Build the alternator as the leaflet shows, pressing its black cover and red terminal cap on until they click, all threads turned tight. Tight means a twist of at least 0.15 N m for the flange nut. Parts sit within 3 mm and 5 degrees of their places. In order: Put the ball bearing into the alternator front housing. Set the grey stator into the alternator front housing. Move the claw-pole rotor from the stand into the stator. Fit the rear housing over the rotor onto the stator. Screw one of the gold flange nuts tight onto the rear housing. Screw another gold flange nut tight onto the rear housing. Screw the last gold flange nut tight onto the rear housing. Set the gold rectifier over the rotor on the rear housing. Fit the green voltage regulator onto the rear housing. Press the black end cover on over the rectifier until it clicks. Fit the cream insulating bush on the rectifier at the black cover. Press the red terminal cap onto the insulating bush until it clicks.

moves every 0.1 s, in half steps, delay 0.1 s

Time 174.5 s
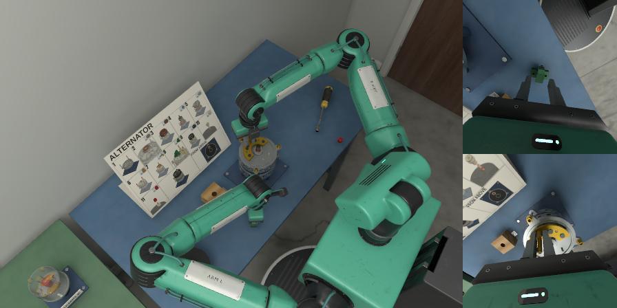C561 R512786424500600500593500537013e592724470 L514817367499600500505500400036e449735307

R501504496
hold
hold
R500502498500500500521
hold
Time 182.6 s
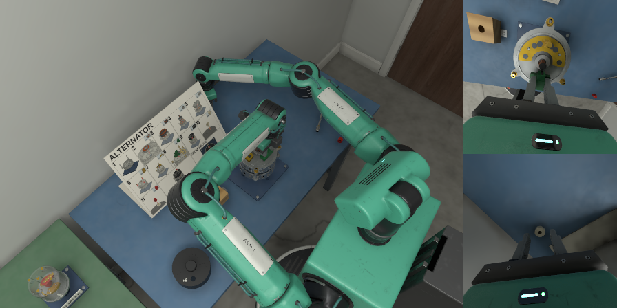C561 R472819489499600500536500407042e559746458 L525783412500600501566499575017e477704335

L500512498
L503514496
L503514496
L501512496
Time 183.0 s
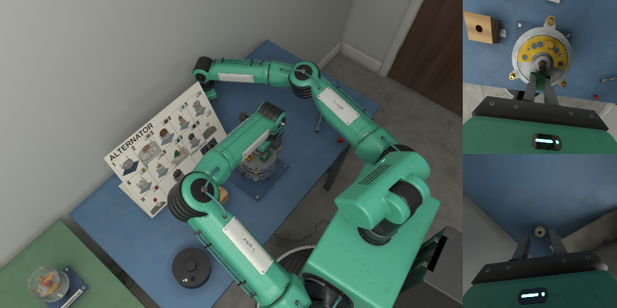C561 R472819489499600500536500407042e559746458 L525786412500600501566499575017e477705336

hold
hold
L501504496500500500519
hold
hold
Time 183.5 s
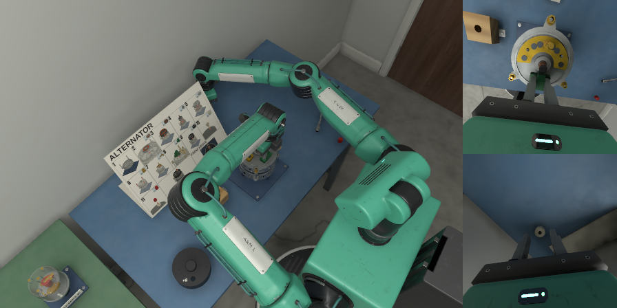C561 R472819489499600500536500407042e559746458 L525787412500600501566499575025e477706336

hold
L502486498
L502466498
L497452494
